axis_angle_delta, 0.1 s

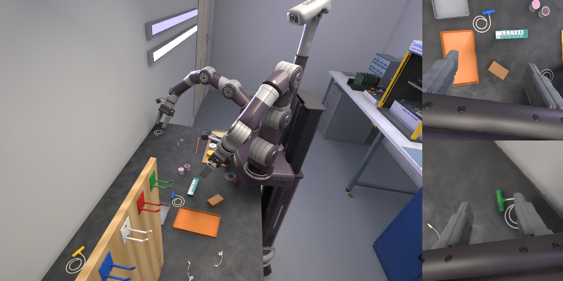R 600 -313 89, 36 44 -82, 77 -64 -1, 60. L 287 275 266, 38 -24 -89, -44 -90 6, 94. Base. Camera 323 959 860, -4 -82 -57, -100 -1 8

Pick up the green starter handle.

right position: 1.1 0.2 -1.6; rotation: -0.36 -0.05 -0.93 0.7
left position: 0.0 0.0 0.0
base: 0.0 0.0 0.0
